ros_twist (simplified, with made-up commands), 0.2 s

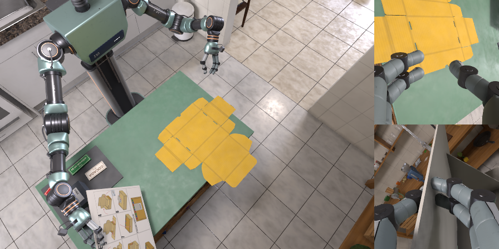R 790 -630 321, 96 -10 -27, -27 -67 -69, 0, tips 0 -12 145, 12 0 143, -12 3 144. L 589 273 261, 39 -61 -69, -36 -79 50, 30, tips 0 24 146, 12 -23 147, -12 -23 147. Base. Camera 1003 -370 1251, -27 30 -91, 76 65 -1

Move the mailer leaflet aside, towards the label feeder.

right_twist: {linear: {x: 0.001, y: -0.003, z: -0.186}, angular: {x: 0.00, y: 0.00, z: 0.00}}
right_gripper: {position: 0.000}
right_thumb: {thumb_x: 0.000, thumb_y: 0.000, thumb_z: 0.000}
right_index: {index_x: 0.000, index_y: 0.000, index_z: 0.000}
right_middle: {middle_x: 0.000, middle_y: 0.000, middle_z: 0.000}
left_twist: {linear: {x: 0.000, y: 0.000, z: 0.000}, angular: {x: 0.00, y: 0.00, z: 0.00}}
left_gripper: {position: 0.030}
left_thumb: {thumb_x: 0.000, thumb_y: 0.000, thumb_z: 0.000}
left_index: {index_x: 0.000, index_y: 0.000, index_z: 0.000}
left_middle: {middle_x: 0.000, middle_y: 0.000, middle_z: 0.000}
cmd_vel: {linear: {x: 0.000, y: 0.000}, angular: {z: 0.00}}
